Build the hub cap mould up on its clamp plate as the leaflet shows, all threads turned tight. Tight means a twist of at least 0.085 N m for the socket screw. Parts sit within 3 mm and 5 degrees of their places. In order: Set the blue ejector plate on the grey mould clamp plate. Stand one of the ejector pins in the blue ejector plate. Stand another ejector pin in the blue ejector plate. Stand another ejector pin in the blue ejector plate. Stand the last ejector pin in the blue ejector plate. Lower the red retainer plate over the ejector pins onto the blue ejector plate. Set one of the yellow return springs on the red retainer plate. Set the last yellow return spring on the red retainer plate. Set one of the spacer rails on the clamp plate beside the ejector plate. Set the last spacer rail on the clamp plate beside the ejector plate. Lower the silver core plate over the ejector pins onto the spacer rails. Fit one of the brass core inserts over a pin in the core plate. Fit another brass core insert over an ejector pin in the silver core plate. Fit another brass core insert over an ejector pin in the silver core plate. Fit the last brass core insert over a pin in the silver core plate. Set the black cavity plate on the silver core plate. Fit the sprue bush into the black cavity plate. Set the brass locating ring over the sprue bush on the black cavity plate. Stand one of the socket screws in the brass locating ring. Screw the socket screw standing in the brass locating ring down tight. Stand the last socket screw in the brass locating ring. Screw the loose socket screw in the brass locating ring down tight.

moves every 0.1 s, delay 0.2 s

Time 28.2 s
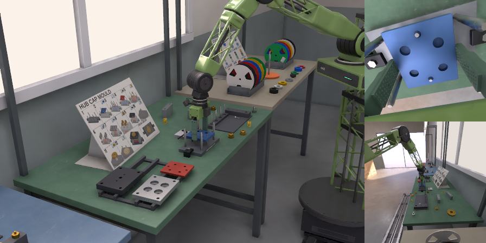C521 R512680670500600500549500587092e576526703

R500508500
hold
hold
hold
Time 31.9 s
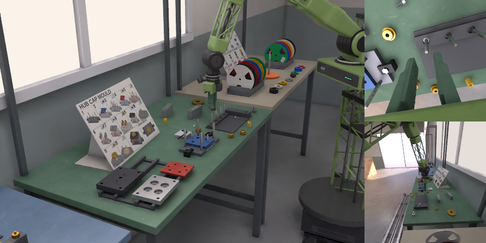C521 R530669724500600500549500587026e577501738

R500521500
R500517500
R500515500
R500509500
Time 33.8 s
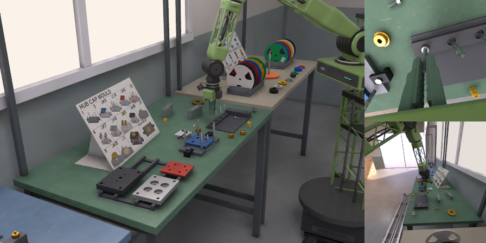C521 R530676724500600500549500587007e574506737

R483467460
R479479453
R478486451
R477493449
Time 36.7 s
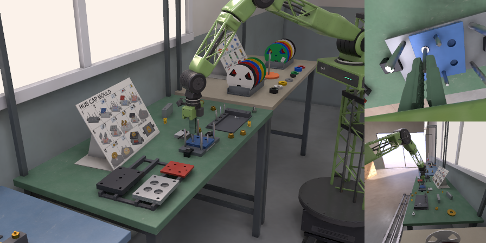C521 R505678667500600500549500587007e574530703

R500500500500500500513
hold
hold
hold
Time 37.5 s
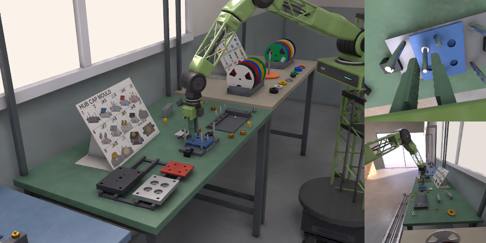C521 R505678667500600500549500587020e574529703

R516483534
R520488544
R522492548
R522496548
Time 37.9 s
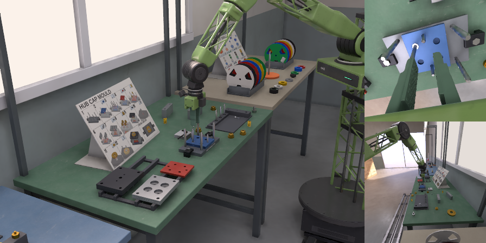C521 R508668675499600500549500587026e577518709

R522497548
R522498548
R522498549
R522499548
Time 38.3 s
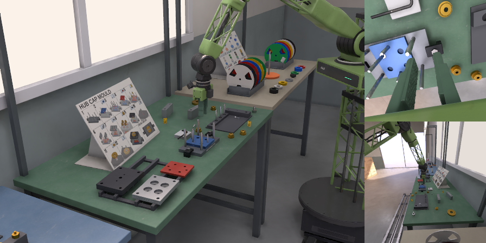C521 R518666696499600500549501587026e579507721

R523501548
R522502548
R521503546
R519507541
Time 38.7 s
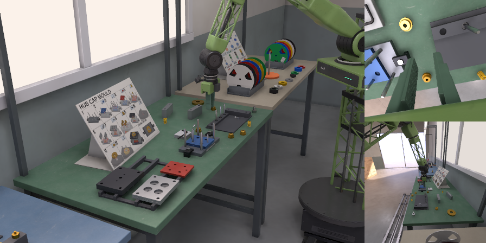C521 R528666717499600500549500587026e579500733

R514509531
R507506516
hold
hold
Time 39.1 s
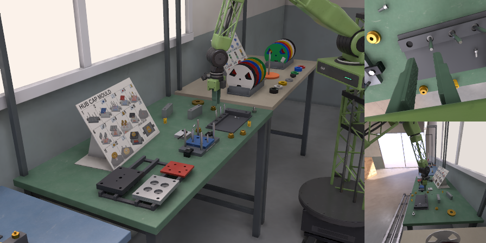C521 R536668734499600500549500587026e578498744

hold
R500511500
R500521501
R500525501
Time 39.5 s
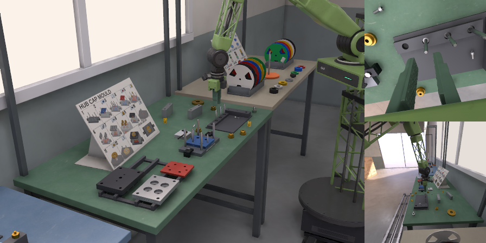C521 R536669735500600500549500587026e577498745

R500521500
R500517500
R499515500
R500508500
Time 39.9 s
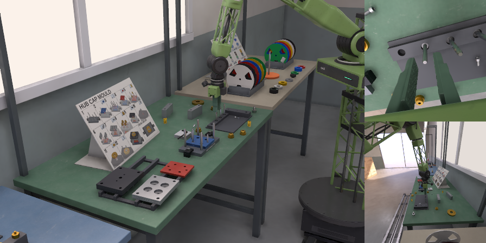C521 R536678735500600500549500587026e573505744

hold
hold
R500500500500500500474
hold
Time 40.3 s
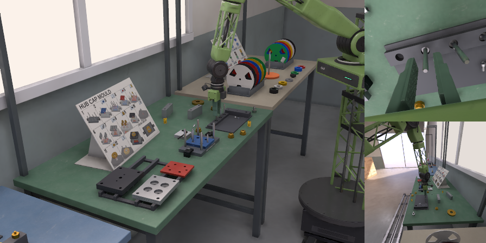C521 R536682735500600500549500587026e571509743

hold
hold
hold
hold
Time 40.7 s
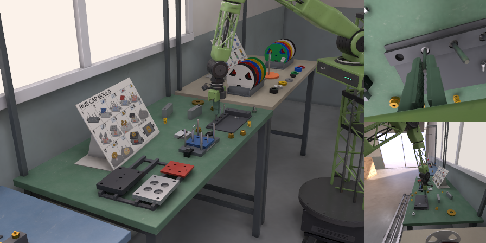C521 R536682735500600500549500587007e571509743

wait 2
R500486500
R499474497
R496473484
R490481468
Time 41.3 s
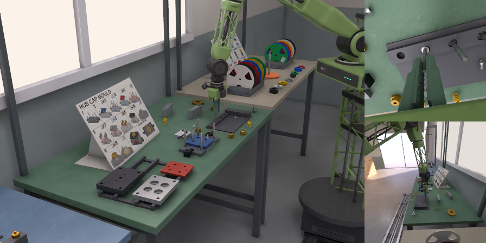C521 R536678735500600500549500587007e572507744

R487489456
R486493450
R484497448
R484499448
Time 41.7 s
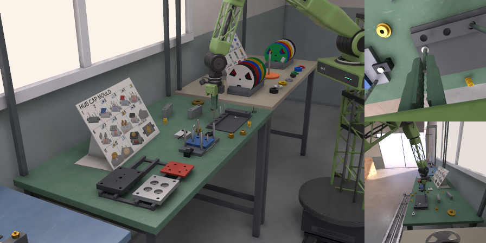C521 R532671721500600500549500587007e577502736

R484499448
R484500448
R484501448
R484502448
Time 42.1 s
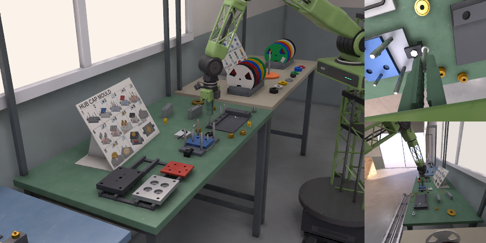C521 R525670698500600500549500587007e579506722

R484502448
R485504449
R487508455
R489509463
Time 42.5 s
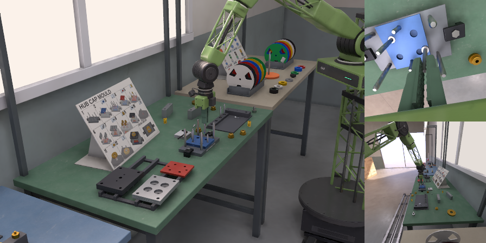C521 R518671675500600501549499587007e580514709

R493506479
hold
R500500500
hold
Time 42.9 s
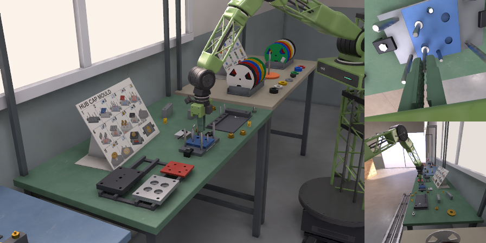C521 R514674662500600500549500587007e580523700

hold
hold
R500501500
R500504500
R500506500
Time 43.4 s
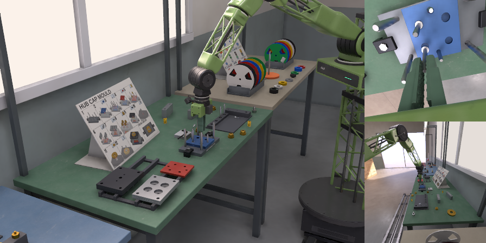C521 R514674662500600500549500587007e580523700

R500506499
R500505499
R500505500
R500505500
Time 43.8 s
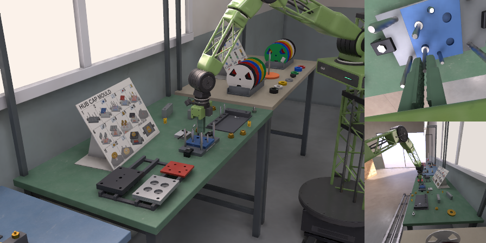C521 R514676662500600500549500587007e579524699

R500505500
hold
hold
R500500500500500500513
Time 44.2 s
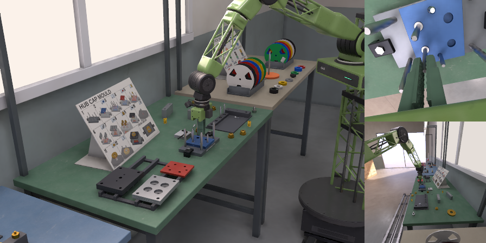C521 R514678662500600500549500587007e578526699

hold
hold
hold
hold
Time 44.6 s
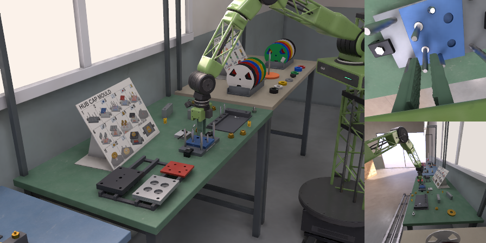C521 R514678662500600500549500587019e578526699

R500491500
R500478501500500500506
R504473513
R510479530
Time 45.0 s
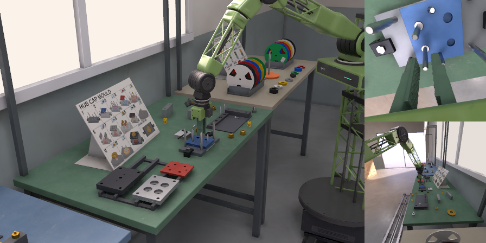C521 R514676662500600500549500587020e579525699

R514487544
R517491549
R517494551
R517497551
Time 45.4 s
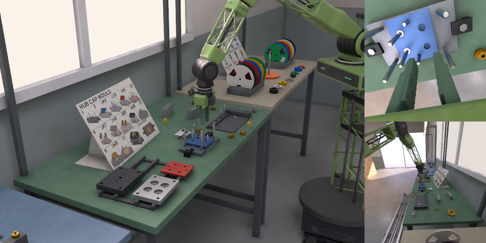C521 R519667676499600500549500587026e581514707

R517497551
R518498551
R517498551
R517499552
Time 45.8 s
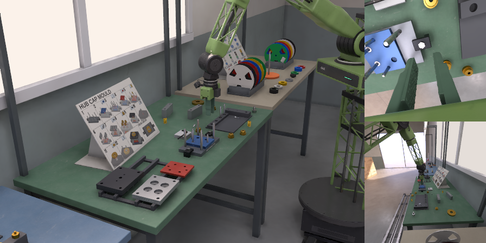C521 R526666698499600500549501587026e581504720

R517500552
R518501551
R517502550
R517502551
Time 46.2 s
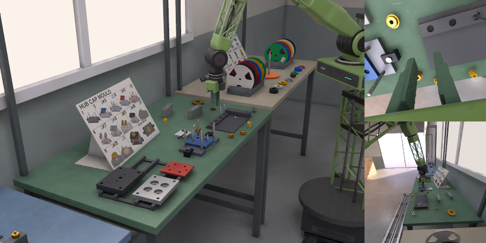C521 R534666721499600500549501587026e581498734

R515505547
R513508540
R509508525
R504503510
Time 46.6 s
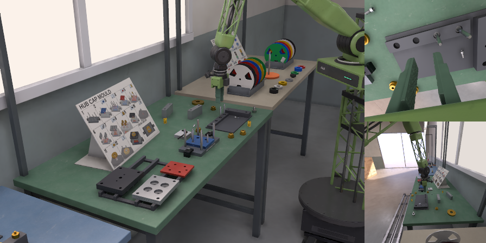C521 R541667742500600500549500587026e579495748

hold
hold
hold
hold
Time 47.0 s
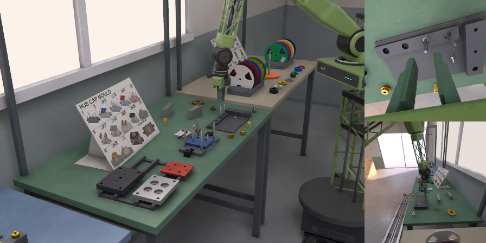C521 R542669746500600500549500587026e578495752

R500511501
R500522501
R499525501
R500521500500499500500
R501517500
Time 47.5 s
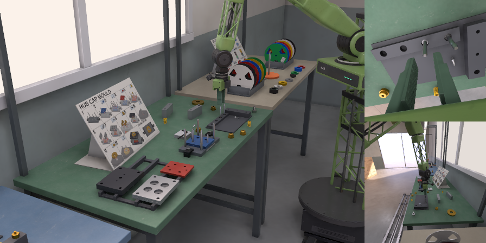C521 R542673746500600500549500587026e575499752

R500515500
R500508500
R500502500
hold
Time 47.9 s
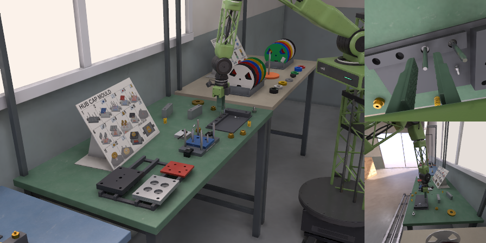C521 R542681746500600500548500587026e571506751

R500500500500500500474
hold
hold
hold
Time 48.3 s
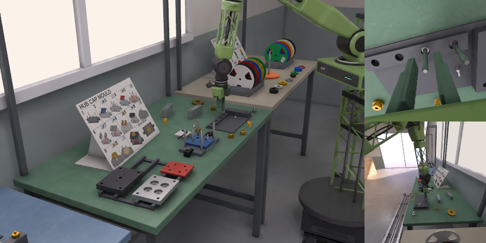C521 R542682746500600500549500587026e570507751

hold
hold
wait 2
R500487500
R502475499
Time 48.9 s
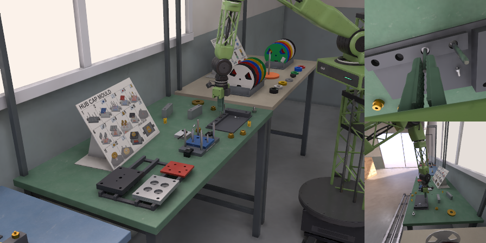C521 R542682746500600500549500587007e570507751

R510473492
R515481482
R507488467
R496493455
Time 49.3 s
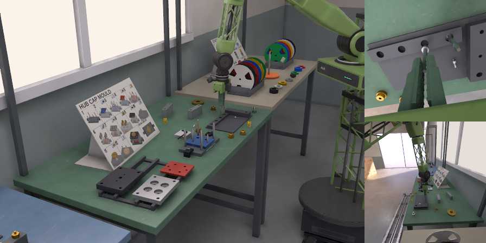C521 R544674745500600500549500587007e575499751

R486497450
R482498450
R480499452
R478500452
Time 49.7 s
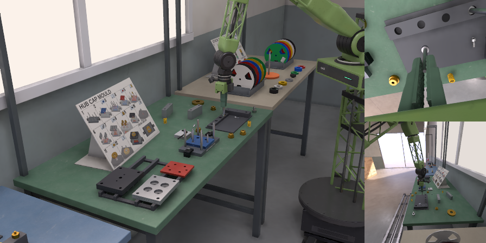C521 R543670728500600500548500587007e579498738

R476501453
R475501454
R474502456
R472504457
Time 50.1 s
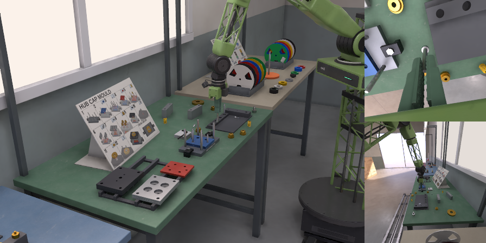C521 R534670707500600500549499587007e580503725

R469504458
R468505461
R469506469
R473507479
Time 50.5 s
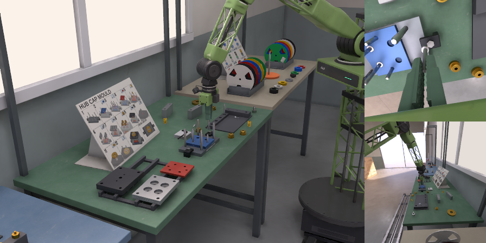C521 R522671688500600500549499587007e579511714

R483504489
hold
hold
R500500500
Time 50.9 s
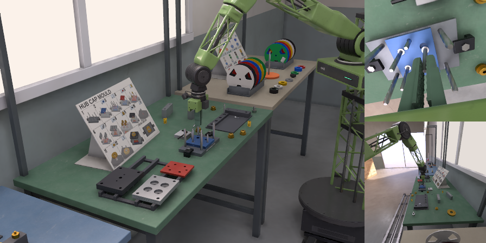C521 R511674678500600500549499587007e576520710

hold
hold
R500501500
R500503500
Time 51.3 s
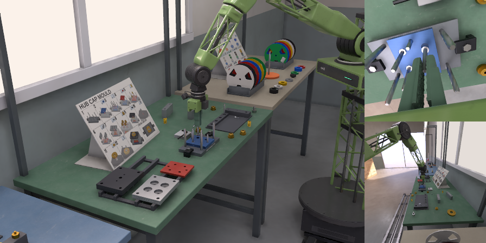C521 R511674678500600500549500587007e576520709

R500505499
R500506499
R500506499
R500506500
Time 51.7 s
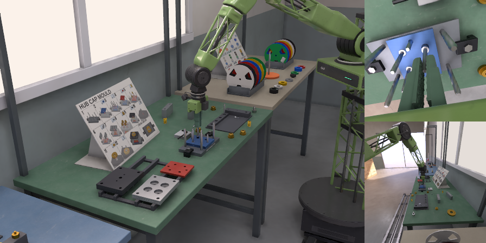C521 R511675678500600500549500587007e575521709

R501506500
R500506500
hold
hold
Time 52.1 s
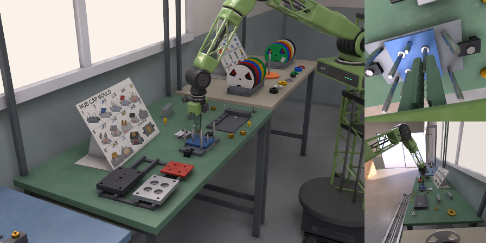C521 R511678678500600500549500587007e575523709

R500500500500500500513
hold
hold
hold
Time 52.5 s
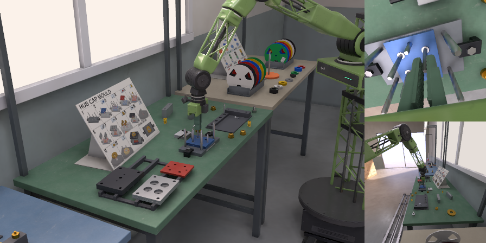C521 R511678678500600500549500587012e574524709

R500499500
R500489500
R501477501500500500506
R507472513
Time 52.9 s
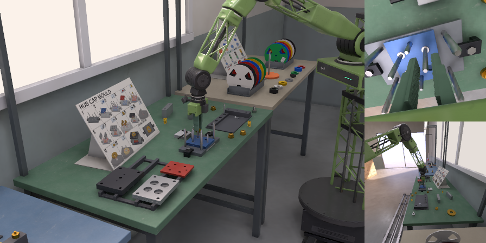C521 R511678678500600500549500587020e575524709

R513476529
R519483542
R522489547
R523493548
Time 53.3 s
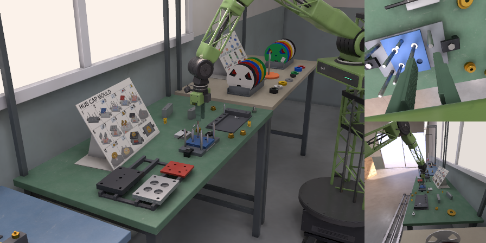C521 R515667686500600500549500587026e578513713

R523495549
R523497549
R523498549
R523499549
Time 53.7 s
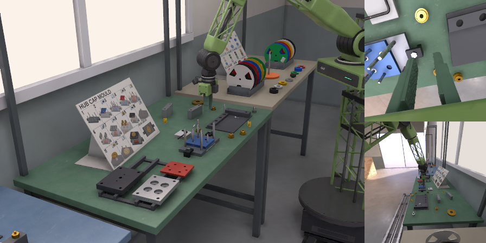C521 R525664707499600500548500587026e580502726

R524499549
R523501549
R523501549
R523503549
